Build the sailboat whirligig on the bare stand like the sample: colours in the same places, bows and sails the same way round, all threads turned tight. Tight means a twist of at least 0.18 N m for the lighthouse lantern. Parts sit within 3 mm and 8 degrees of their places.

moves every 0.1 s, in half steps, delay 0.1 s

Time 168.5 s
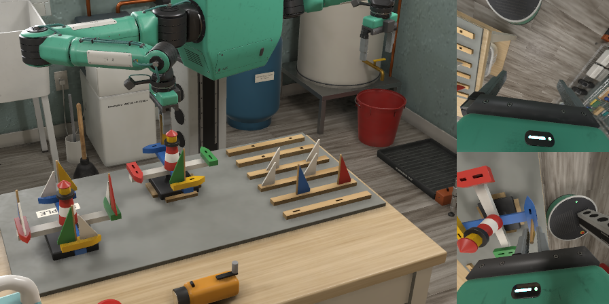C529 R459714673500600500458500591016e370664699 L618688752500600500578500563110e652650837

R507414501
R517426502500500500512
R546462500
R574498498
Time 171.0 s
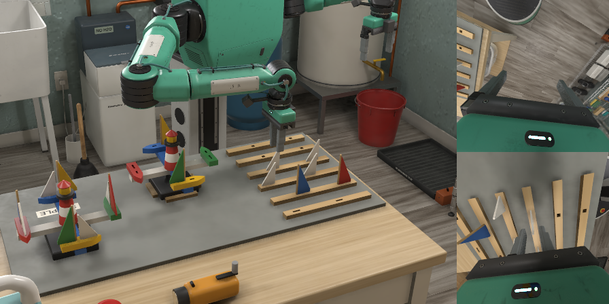C529 R538726669500600500458501591028e446672651 L618688752500600500578500563110e652649838

R497498499
hold
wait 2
R499510503
R499524503
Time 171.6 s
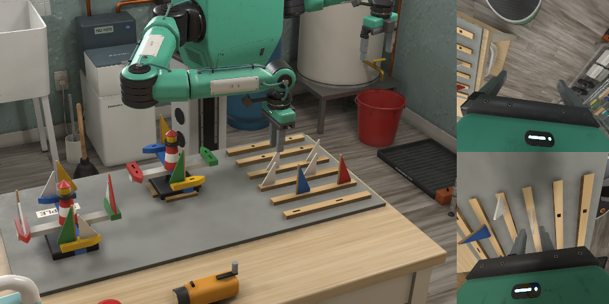C529 R538726669500600500458501591028e446672651 L618688752500600500578500563110e652649838

R498536501
R498540501
R498536501
R499526503
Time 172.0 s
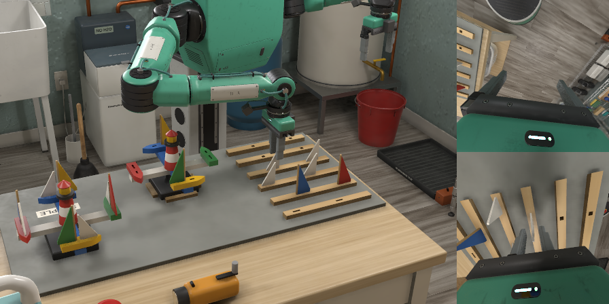C529 R538733669500600500458500591028e446675651 L618688752500600500578500563110e652649838

R499514503
R498504501
hold
R498498501501500502472
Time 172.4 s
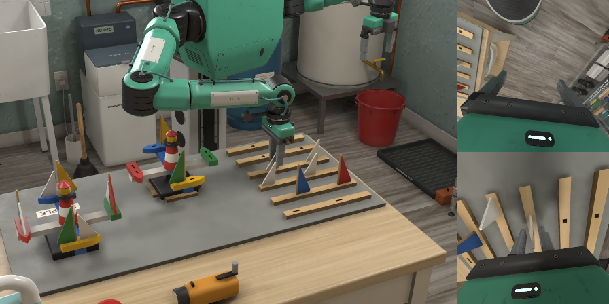C529 R538737669500600500458501591028e446677651 L618688752500600500578500563110e652649838

hold
hold
hold
R499496503
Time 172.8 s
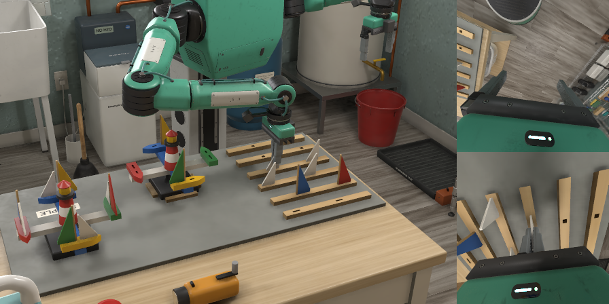C529 R538737669499600500458500591003e446677651 L618688752500600500578500563110e652649838

R499480503e501486497
R496462502
R483440502
R466428500
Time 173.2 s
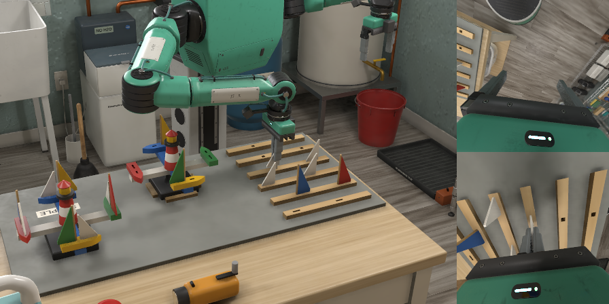C529 R538733669499600500458500591003e446674651 L618688752500600500578500563110e652649838

R438434500
R413444500
R402450499
R400452500
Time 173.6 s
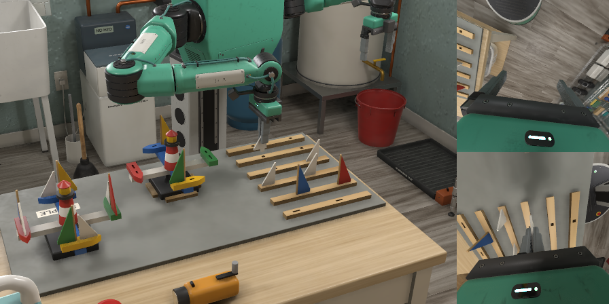C529 R525719669500600500458500591003e433669653 L618688752500600500578500563110e652649838

R402452501502500499500
R402452501e403480540
R402452499e406480549
R400452500
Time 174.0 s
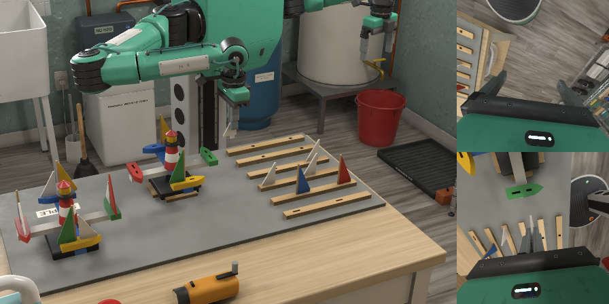C529 R504709669501600500458500591003e411665661 L618688752500600500578500563110e652649838

R401452502
R402450501
R402452501
R402452501
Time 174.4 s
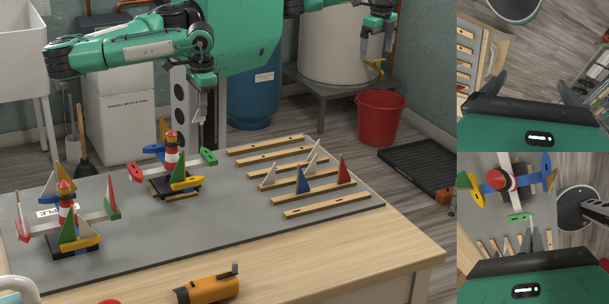C529 R482699668501600500458500591003e391663674 L618688752500600500578500563110e652649838

R404458500
R410466499
R432480501
R454490500
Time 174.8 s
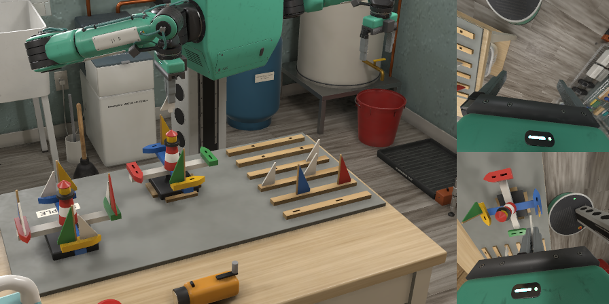C529 R464691668501600500458500591003e376664690 L618688752500600500578500563110e652649837

R466500500
R469508501
R470534503
R474564503e476508543 Le501500497
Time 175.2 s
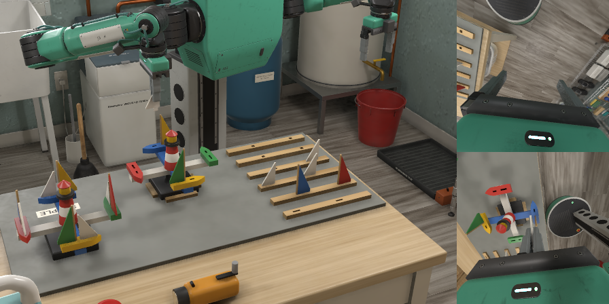C529 R453690668500600500458500591003e370665698 L618688752500600500578500563110e652649837

R483586502e481506536
R495592503e489496526
R499574503e492494511
R501548502e496496502
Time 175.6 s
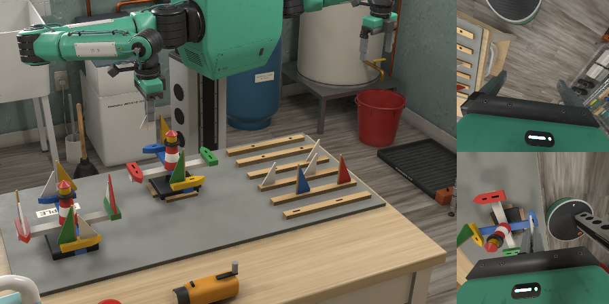C529 R450708668500600501458499591003e366666706 L618688752500600500578500563110e652650837

R499524503
R499508503
hold
hold
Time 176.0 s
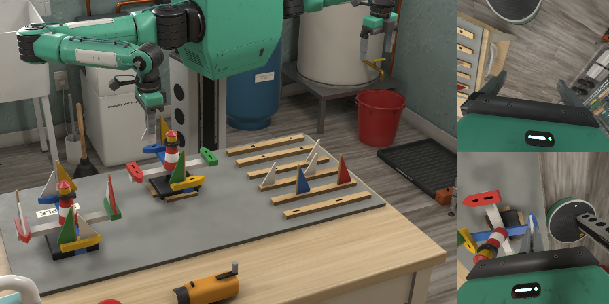C529 R450715668500600500458500591003e365665708 L618688752500600500578500563110e652650837

hold
hold
hold
R500498504
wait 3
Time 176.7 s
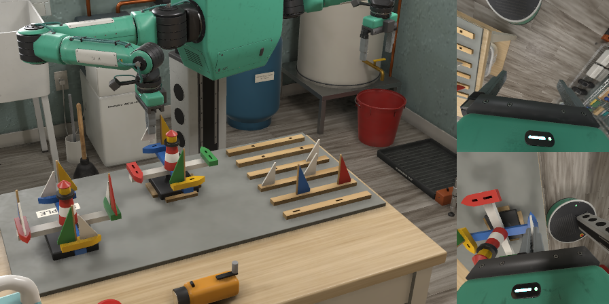C529 R450715668500600500458500591003e365665708 L618688752500600500578500563110e652650837

R509500504
R516500507498500501500
R512502505
R504504503
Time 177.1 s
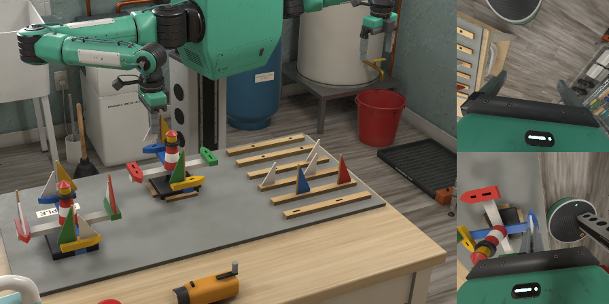C529 R452715669500600500458500591003e366665706 L618688752500600500578500563110e652650837

R499508503
R497510504
R499512503
R501512502
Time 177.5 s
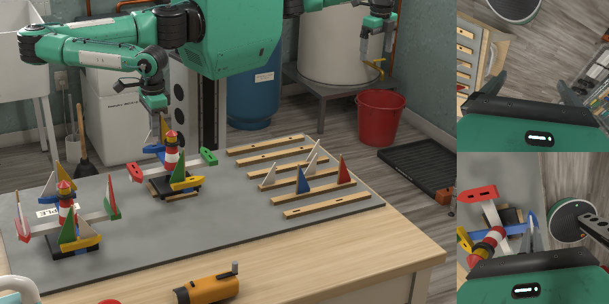C529 R452717669500600500458500591003e366665706 L618688752500600500578500563110e652650837

hold
R498502501
hold
R499498503
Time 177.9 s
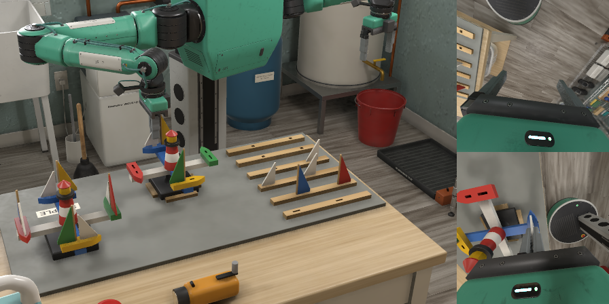C529 R452719669500600500458500591003e366664705 L618688752500600500578500563110e652650837

hold
R501502502
R499506503
R499506503
R499504503500500500513
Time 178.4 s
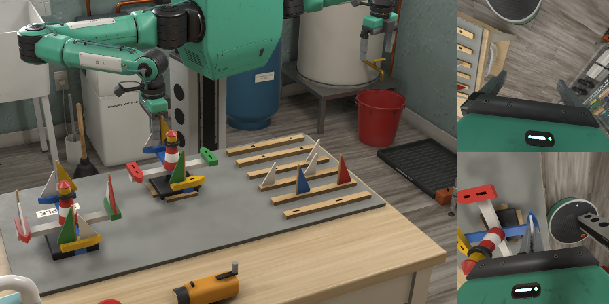C529 R452720669500600500458500591003e366664706 L618688752500600500578500563110e652650837

hold
hold
hold
R499494503
R499480503
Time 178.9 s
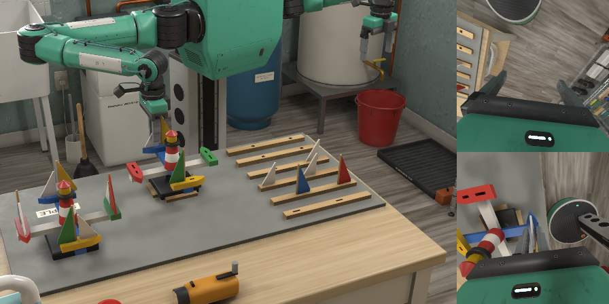C529 R452720669500600500458500591016e366664706 L618688752500600500578500563110e652650837

R501460502
R501434502
R501414502e508508486
R507410501e514510472
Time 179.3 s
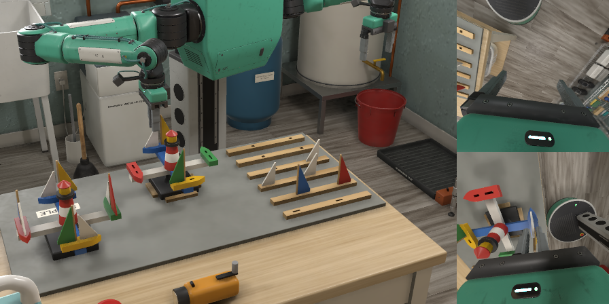C529 R452710669500600500458500591016e366664705 L618688752500600500578500563110e652650837

R518420499500500500512
R547452495
R577484490
R596502488
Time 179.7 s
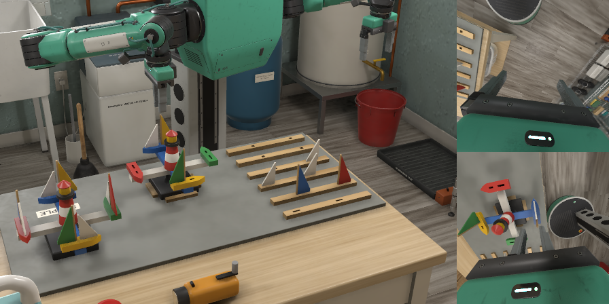C529 R459696668500600499458501591028e371665696 L618688752500600500578500563110e652650837

R605510488
R607512487
R605514488e594492419
R605512488e597490426
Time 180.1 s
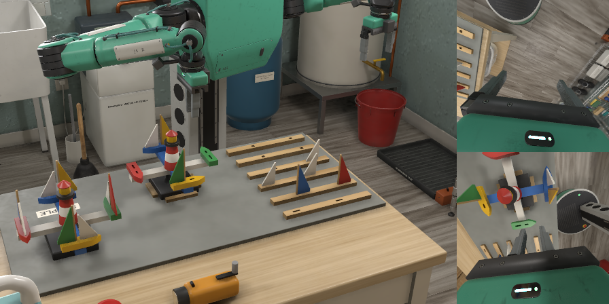C529 R482699664499600500458500591028e389663676 L618688752500600500578500563110e652650837

R607512487
R607512487
R604512486
R604512486
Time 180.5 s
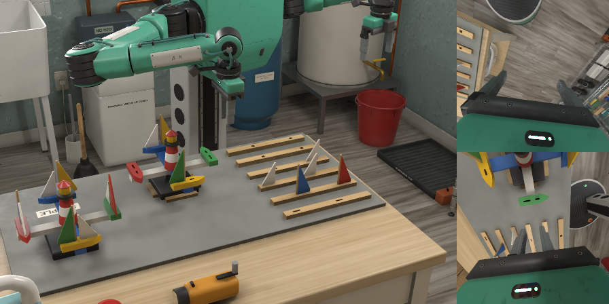C529 R502701662499600500458500591028e411662661 L618688752500600500578500563110e652650837

R605512488
R606514485e607498471
R606514485e604500477
R604512486499498498500e603500484
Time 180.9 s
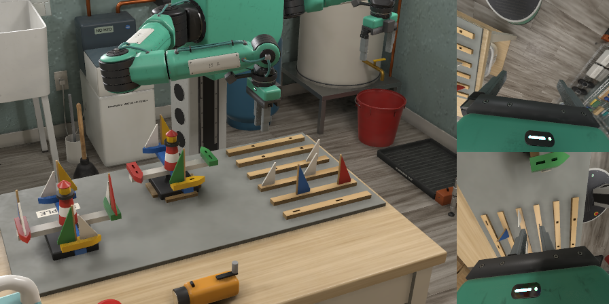C529 R526704658499600500458500591028e434662653 L618688752500600500578500563110e652649837

R604512486
R603510484
R603510484
R603514484
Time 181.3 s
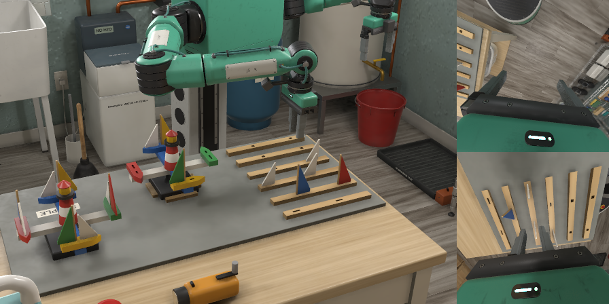C529 R552708654499600500457499590028e457662650 L618688752500600500578500563110e652650837

R603514484
R601514485e605500520
R594518485499500498500
R567538488
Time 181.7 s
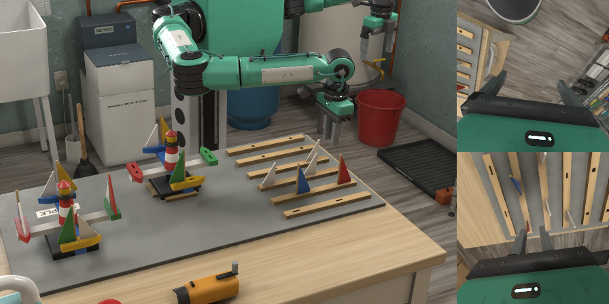C529 R575711651499600501457499590028e479663653 L618688752500600500578500563110e652650837

R535560492
R511560494
R498546496
R496526500
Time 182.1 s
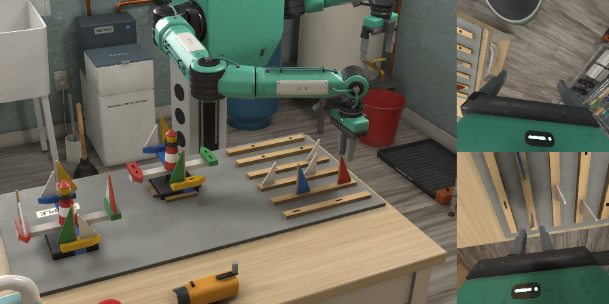C529 R583723650500600501457499590028e490669656 L618688752500600500578500563110e652650838

hold
hold
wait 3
R496498500
R495498498
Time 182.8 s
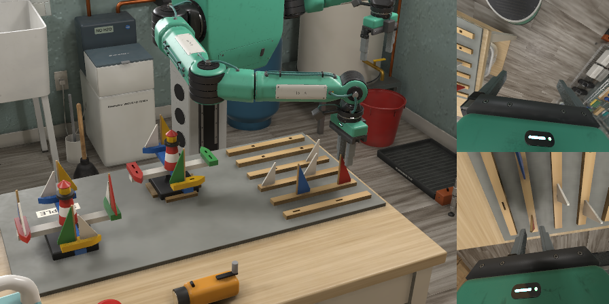C529 R583725650500600500457500590028e489671656 L618688752500600500578500563110e652650838

hold
hold
hold
R498510501
R498524501
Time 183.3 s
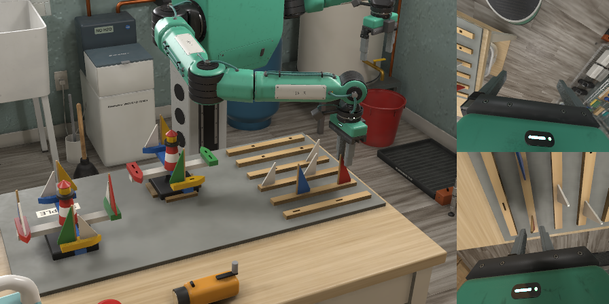C529 R582725650500600500457500590028e489671656 L618688752500600500578500563110e652650838

R496536502e504514503
R496540502
R497534499
R498526501
